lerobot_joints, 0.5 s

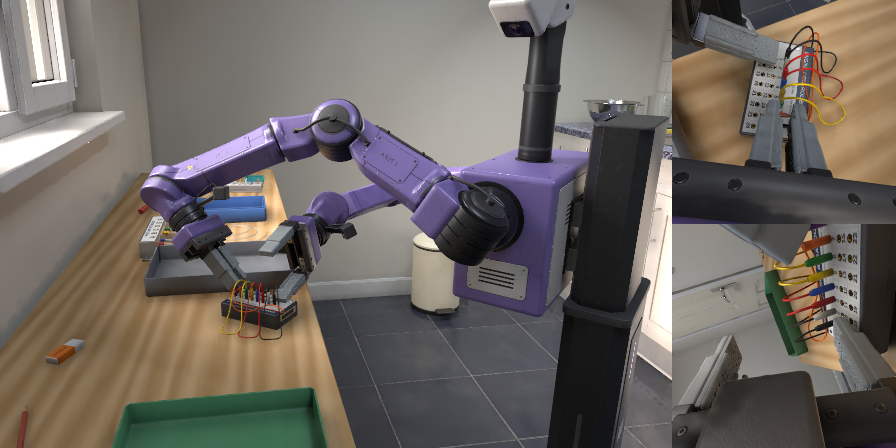R joints 84 -17 89 68 120 24 -136, 358 394 87, -16 95 -29, -1 -29 -96, 89. L joints 123 -2 -40 69 65 -134 20, 437 419 66, -70 -10 -71, -14 99 0, 11. Torso joints 570. Camera -269 1091 459, 56 -78 -29, -81 -58 0
{"right_j1.pos": 84.0, "right_j2.pos": -17.4, "right_j3.pos": 88.9, "right_j4.pos": 67.9, "right_j5.pos": 119.8, "right_j6.pos": 23.7, "right_j7.pos": -136.4, "right_grip.pos": 95, "left_j1.pos": 122.6, "left_j2.pos": -2.1, "left_j3.pos": -39.7, "left_j4.pos": 68.6, "left_j5.pos": 64.7, "left_j6.pos": -134.3, "left_j7.pos": 20.3, "left_grip.pos": 11, "t1.pos": 570.4}

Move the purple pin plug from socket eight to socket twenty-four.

{"right_j1.pos": 82.4, "right_j2.pos": -18.7, "right_j3.pos": 88.6, "right_j4.pos": 65.2, "right_j5.pos": 119.9, "right_j6.pos": 26.0, "right_j7.pos": -138.7, "right_grip.pos": 100, "left_j1.pos": 123.9, "left_j2.pos": -2.7, "left_j3.pos": -37.9, "left_j4.pos": 68.0, "left_j5.pos": 66.6, "left_j6.pos": -137.9, "left_j7.pos": 24.8, "left_grip.pos": 0, "t1.pos": 569.5}
